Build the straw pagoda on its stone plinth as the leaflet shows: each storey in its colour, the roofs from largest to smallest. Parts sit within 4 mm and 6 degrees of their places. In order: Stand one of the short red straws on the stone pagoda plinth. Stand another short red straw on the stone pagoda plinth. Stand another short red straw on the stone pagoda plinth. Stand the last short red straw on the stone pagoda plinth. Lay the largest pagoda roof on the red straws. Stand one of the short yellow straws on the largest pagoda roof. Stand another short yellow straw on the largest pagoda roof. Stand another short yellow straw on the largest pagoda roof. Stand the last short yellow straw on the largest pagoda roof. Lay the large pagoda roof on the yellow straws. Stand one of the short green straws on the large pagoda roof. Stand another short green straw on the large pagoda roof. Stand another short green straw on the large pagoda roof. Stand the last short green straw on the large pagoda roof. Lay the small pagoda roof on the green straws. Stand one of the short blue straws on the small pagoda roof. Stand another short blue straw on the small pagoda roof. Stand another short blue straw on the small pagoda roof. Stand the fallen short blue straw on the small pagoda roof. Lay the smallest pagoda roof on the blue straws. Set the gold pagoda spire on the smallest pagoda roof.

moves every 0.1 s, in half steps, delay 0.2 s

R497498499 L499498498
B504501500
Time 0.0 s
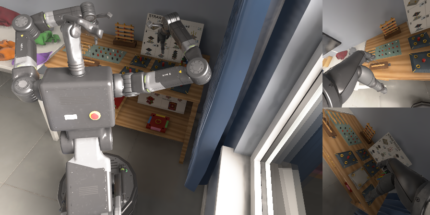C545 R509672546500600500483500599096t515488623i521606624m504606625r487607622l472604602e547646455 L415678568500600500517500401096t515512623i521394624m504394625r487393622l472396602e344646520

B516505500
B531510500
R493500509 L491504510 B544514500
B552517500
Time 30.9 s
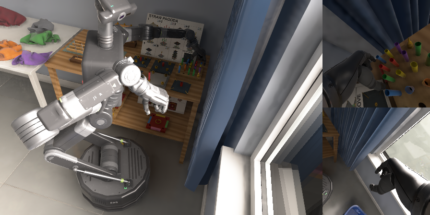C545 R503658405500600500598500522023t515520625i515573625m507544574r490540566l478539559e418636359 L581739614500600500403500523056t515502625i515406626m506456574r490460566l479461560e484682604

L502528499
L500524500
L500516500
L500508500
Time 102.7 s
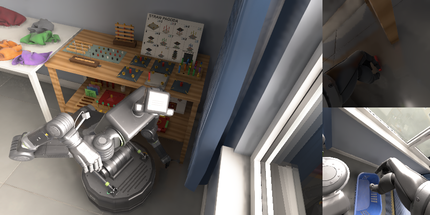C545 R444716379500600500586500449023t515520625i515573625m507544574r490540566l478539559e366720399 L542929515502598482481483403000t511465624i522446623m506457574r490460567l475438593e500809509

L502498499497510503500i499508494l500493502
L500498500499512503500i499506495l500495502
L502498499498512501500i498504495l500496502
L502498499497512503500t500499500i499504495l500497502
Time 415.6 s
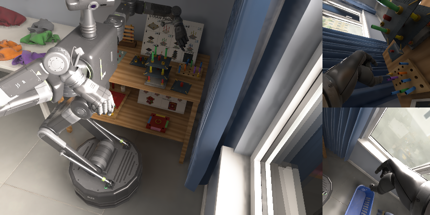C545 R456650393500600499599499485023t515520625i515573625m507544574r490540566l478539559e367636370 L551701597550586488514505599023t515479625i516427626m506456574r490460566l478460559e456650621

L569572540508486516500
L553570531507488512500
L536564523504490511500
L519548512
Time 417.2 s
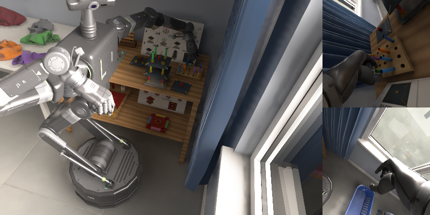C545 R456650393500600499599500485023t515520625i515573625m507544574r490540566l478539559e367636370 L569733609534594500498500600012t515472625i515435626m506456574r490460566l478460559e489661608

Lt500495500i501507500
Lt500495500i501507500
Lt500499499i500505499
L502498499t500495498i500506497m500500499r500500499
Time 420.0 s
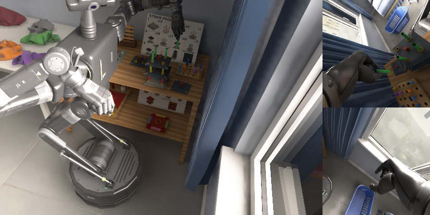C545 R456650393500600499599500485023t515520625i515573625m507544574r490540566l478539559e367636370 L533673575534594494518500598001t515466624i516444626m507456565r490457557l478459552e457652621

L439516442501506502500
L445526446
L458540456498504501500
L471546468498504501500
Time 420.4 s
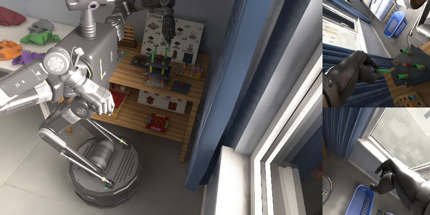C545 R456650393500600499599500485023t515520625i515573625m507544574r490540566l478539559e366636370 L520676563534594493522499597001t515466624i516444626m507456565r490457557l478459552e450653621

L485542484
L495530493
L501516497
hold
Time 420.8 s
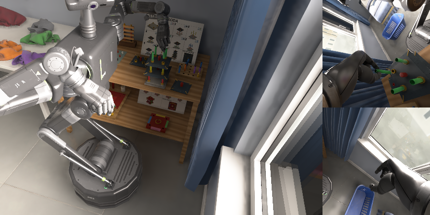C545 R456650393500600499599499485023t515520625i515573625m507544574r490540566l478539559e366635370 L514684557533594492524500597001t515466624i516444626m507456565r490457557l478459552e444653622

hold
hold
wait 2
L504506500493500503500
L506512500487500505500
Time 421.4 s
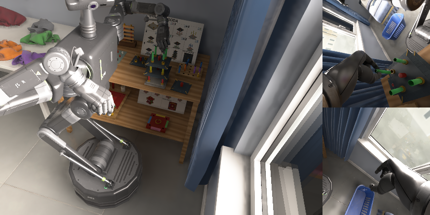C545 R456650393500600499599500485023t515520625i515573625m507544574r490540566l478539559e366636370 L514685557533594492524500597001t515466624i516444626m507456565r490457557l478459552e443653622

L506516500489500504500
L504516499
L502516499
L501514497t500493498m500499500e496510501
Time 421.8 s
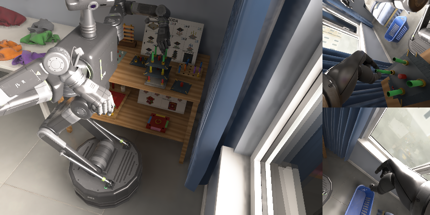C545 R456650393500600499599499485023t515520625i515573625m507544574r490540566l478539559e366636370 L515688557531594485524507597001t515466624i516444626m507456565r490457557l478459552e443653622

L502512499e496508500
L502508499
hold
hold
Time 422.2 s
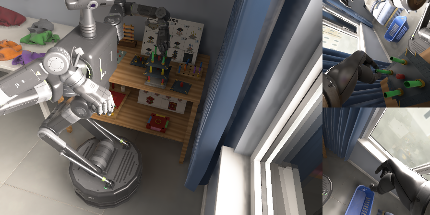C545 R456650393500600499599500485023t515520625i515573625m507544574r490540566l478539559e366635370 L515691557531594485524507597002t515466624i516444626m507455565r490457557l478459552e442654621

hold
L502506499t500496499i501504499
L502510499t501500500i500501500
L502510499t500501500i500499500
L502502499t500502500i500499500
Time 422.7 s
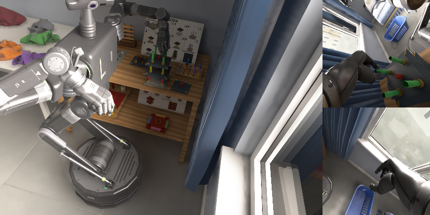C545 R456650393500600499599499485023t515520625i515573625m507544574r490540566l478539559e366635370 L515692557531594485524507597002t515466624i516443626m507455565r490457557l478459552e442654621

L501484497t500502500i500498500
L500466500t500503500i500497500
L497454508501500502500t500508500i499490499m500500502r500501502l500501502
L491450521501498504500t500512500i499485499m500501506r500500504l500501504
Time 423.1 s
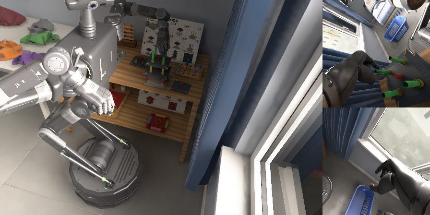C545 R456650393500600499599499485023t515520625i515573625m507544574r490540566l478539559e366635370 L515691557531594485524507597006t515469624i516442626m507455565r490457557l478459552e442654622

L478458545502496506500t500511500i499486500r500501504l500501503
L465476565501494508500t500506500i500492500m500499504
L454498582502494510500i500497500m500500504r500500502l500500502
L450512587504494509500r500500502e429518488
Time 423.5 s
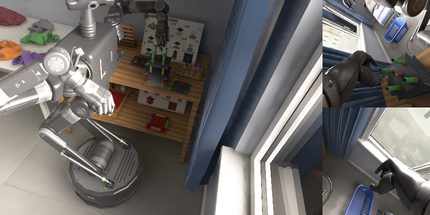C545 R456651393500600499599500485023t515520625i515573625m507544574r490540566l478539559e366635370 L511682564529595487522507597024t515481625i515427626m507456570r490458561l478460556e440655621

L450526589504494511500
L452534589505492513500t500499500m500501501r500500502l501500502
L453540586505492513500
L455546583505492513500r500500502
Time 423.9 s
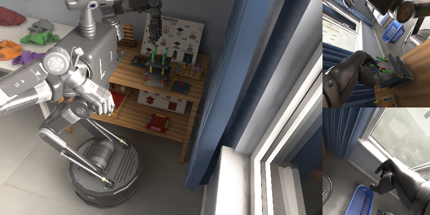C545 R456650393500600499599499485023t515520625i515573625m507544574r490540566l478539559e366635370 L500685582523597489517507598026t515482625i515425626m507456573r490459563l478460557e426658619

L456554581507492512500r500501501l500501501
L457558578507492512500
L460562575505492513500r500501501
L461568572505492513500
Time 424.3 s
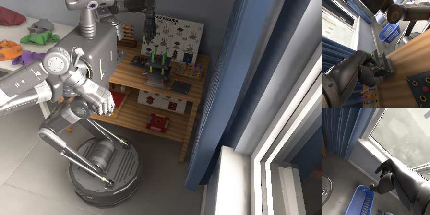C545 R456650393500600499599499485023t515520625i515573625m507544574r490540566l478539559e366635370 L490696600515599494511505599025t515481625i515425626m507457574r490459565l479461559e416657616

L465576565504492511500e487508494
L468582557506492511500e494516496
L476588545506494511500
L483590534505494509500
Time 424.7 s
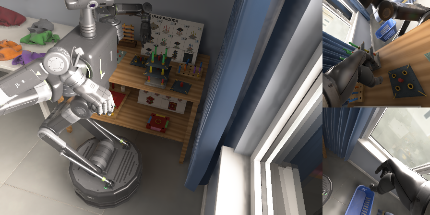C545 R456650393500600499599499485023t515520625i515573625m507544574r490540566l478539559e366635370 L481711614507600496504503600025t515481625i515425626m507457574r490460566l478461560e413658615

L492578518505496507500
L498566505
L502546499501498504500
L502530499
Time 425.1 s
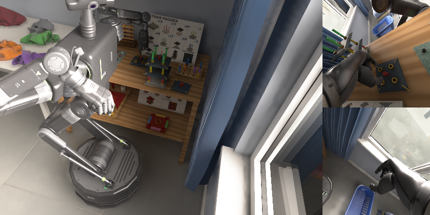C545 R456650393500600499599499485023t515520625i515573625m507544574r490540566l478539559e367635370 L477729621501600500501500600025t515481625i515425626m507457574r490460566l478461560e415661615

L501514497
hold
hold
hold
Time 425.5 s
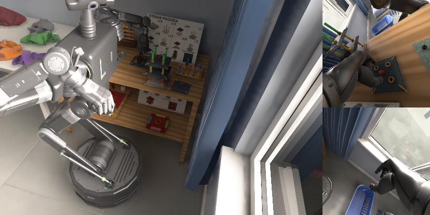C545 R456650393500600499599499485023t515520625i515573625m507544574r490540566l478539559e367635370 L477735621500600500500500600025t515481625i515425626m507457574r490460566l478461560e417662616

hold
hold
L504496499
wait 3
L502518499t500495500i500505500
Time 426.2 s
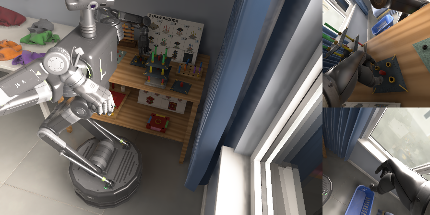C545 R456650393500600499599499485023t515520625i515573625m507544574r490540566l478539559e367635370 L477735621500600500500500600025t515481625i515425626m507457574r490460566l478461560e417662616

L502536499
L502538499t500495500i500505500
L501524497t500495500i500506500
L499510498t500495500i500506500
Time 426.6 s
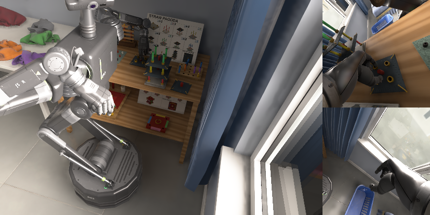C545 R456650393500600499599499485023t515520625i515573625m507544574r490540566l478539559e367635370 L478739621500600500500500600019t515477625i515429626m507457574r490460566l478461560e418663616

L500502500t500495500i500506500
Lt500495500i500506500
Lt500495500i500506500
L501498497t500495500i501506500
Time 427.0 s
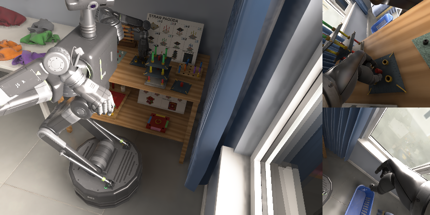C545 R456650393500600499599499485023t515520625i515573625m507544574r490540566l478539559e367635370 L477742621500600500500500600010t515471625i515436626m507457574r490460566l478461560e419664616

Lt500495500i501506500
Lt500496499i501505499
Lt500491497i501509496m500500498r500500498l500499498
Lt501487495i502513494m500500497r500500497l501500497
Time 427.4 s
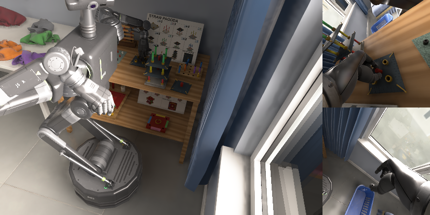C545 R456650393500600499599499485023t515520625i515573625m507544574r490540566l478539559e367635370 L478742621500600500500500600004t515468625i516441627m507457574r490460566l478461560e419664616

Lt501486495m500500497l501499497
L502490499i502513496m500500497r500500497l501499497
L502472499m500500497r500500497
L501448497m500500497l500500498
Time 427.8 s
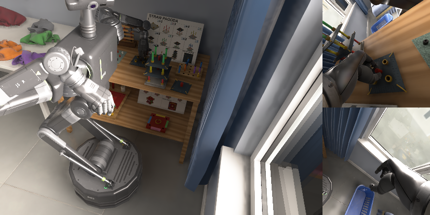C545 R456650393500600499599499485023t515520625i515573625m507544574r490540566l478539559e367635370 L477742621500600500500500600003t515467624i516442625m507457571r491460563l479461557e419664616

L501424497i502514495m500500497r500500497l500500498e474482495
Re497500503 L503406497e476480494
L504394494m500500497r499499497l500499498
L507388489
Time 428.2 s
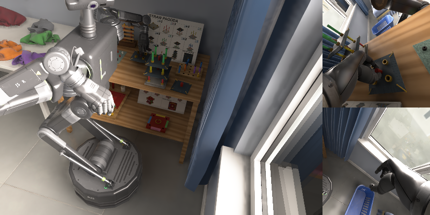C545 R456650393500600499599500485023t515520625i515573625m507544574r490540566l478539559e367635370 L477730621500600500500500600003t515467624i516441626m507456567r491460560l479460554e416662616

L512390481m500500497l500499498
L518392470500498500500m500499498r500499499e498462501
L525396459e501454502
L530402448
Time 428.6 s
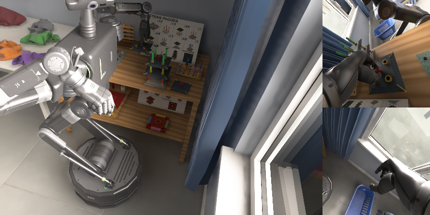C545 R456650393500600499599499485023t515520625i515573625m507544574r490540566l478539559e367635370 L479707618500600500500500600003t515467624i516441626m507456564r490459557l478459552e413656615

L535408440t502487496m500499499r500499499
L541418433
L545424427
L549434420
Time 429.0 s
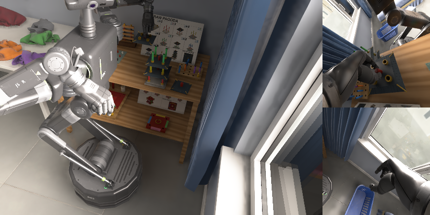C545 R456651393500600499599500485023t515520625i515573625m507544574r490540566l478539559e367635370 L485688608500600500499500600004t515467624i516442626m507455563r490458556l478459551e415648616

L551444414
L552454410
L555464407
L553482409
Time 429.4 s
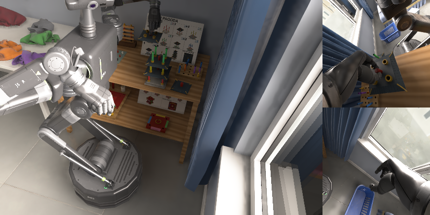C545 R456650393500600499599499485023t515520625i515573625m507544574r490540566l478539559e366635370 L495675591500600500499500600004t516467624i516442626m507455563r490458556l478459551e424646619

L552502412
L542522429
L528538451
L518542474
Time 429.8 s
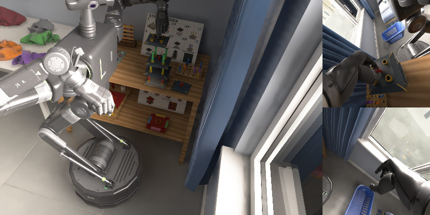C545 R456650393500600499599500485023t515520625i515573625m507544574r490540566l478539559e366635370 L506672572500600500499500600004t516467624i516442626m507455563r490458556l478459551e439645621

L508534488
L503522497
hold
hold
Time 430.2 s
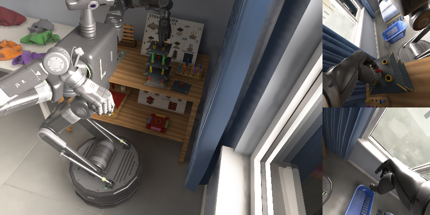C545 R456650393500600499599499485023t515520625i515573625m507544574r490540566l478539559e366635370 L508680567500600500499500600004t516467624i516442626m507455563r490458556l478459551e444645621

L502498499500498500500
hold
hold
L503502497500504500500
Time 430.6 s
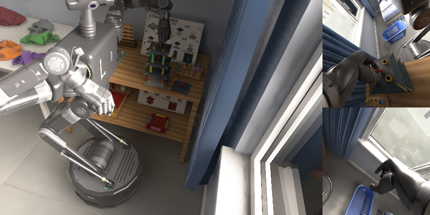C545 R456650393500600499599499485023t515520625i515573625m507544574r490540566l478539559e366635370 L508681568500600500498500600004t516467624i516442626m507455563r490458556l478459551e443645621

L503504497500508500500
L504508499500508500500
L502508499
L502510499
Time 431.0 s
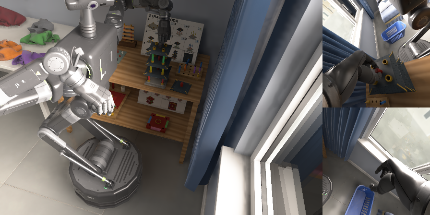C545 R456650393500600499599499485023t515520625i515573625m507544574r490540566l478539559e366635370 L509682567500600500502500600004t516467624i516442626m507455563r490458556l478459551e444645621

L502510499
L502506499
hold
hold
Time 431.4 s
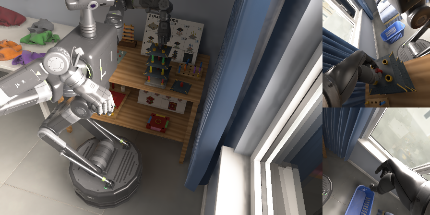C545 R456650393500600499599499485023t515520625i515573625m507544574r490540566l478539559e366635370 L509684567500600500503500600004t516467624i516442626m507455563r490458556l478459551e444645621

L501502497t501490497i502510496
L501506497t500497499i500504499
Lt500501500i500499500
Lt500501500i500499500
Lt500502500i500498500
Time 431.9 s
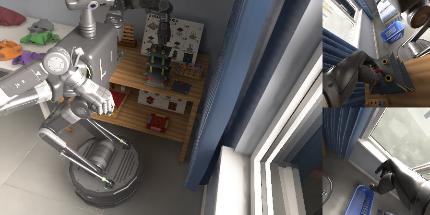C545 R456650393500600499599499485023t515520625i515573625m507544574r490540566l478539559e366635370 L509685567501600500503500600005t515468624i516441626m507455563r490458556l478459551e444645621

L502496499t500502500i499498500
L502482499t500505500i499493500m500500502r500501501l500501501
L504466500t500510500i500489500m500499504r500503503l501502503
L517460506i500490500m499501505r500502506l500502505
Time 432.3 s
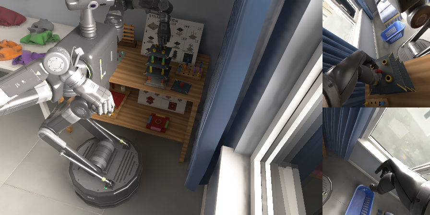C545 R456650393500600499599499485023t515520625i515573625m507544574r490540566l478539559e366635370 L508684567501600500502500600009t515470624i515438626m507455563r490458556l478459551e444645621

L531466514t500505500m499502507
L556488528m499502507r500500503
L575512540501498502500m500500502r500500502l501500502
L588536546m500500502r500500502
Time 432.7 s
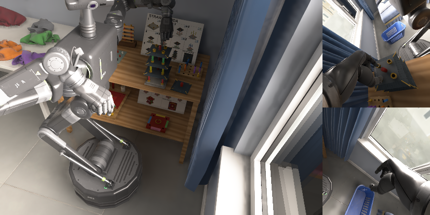C545 R456650393500600499599499485023t515520625i515573625m507544574r490540566l478539559e366635370 L513677570501600500502500600022t515479624i515427626m506456570r490460562l478461556e447645621

L588552546m500500502r500500502l501500502
L583568544m500500502r500500502l500500502
L575578540m500500502r500500502
L564588534501498497500
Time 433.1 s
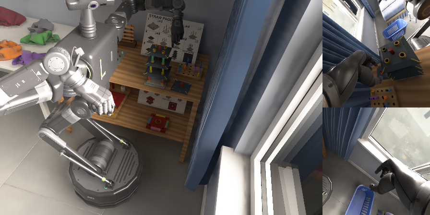C545 R456650393500600499599499485023t515520625i515573625m507544574r490540566l478539559e366635370 L530686579499600499502501600022t515479624i515427626m506457573r490460564l479461558e460647620

L554596529l500500501
L543604522502498499500
L534604515
L521592509
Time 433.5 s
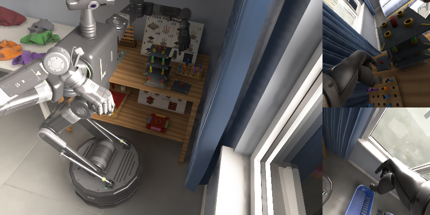C545 R456650393500600499599499485023t515520625i515573625m507544574r490540566l478539559e366635370 L542705586500600499501501600022t515479624i515427626m506457574r490460566l478461559e470651618

L512574504
L505552502
L502534499
L502516499
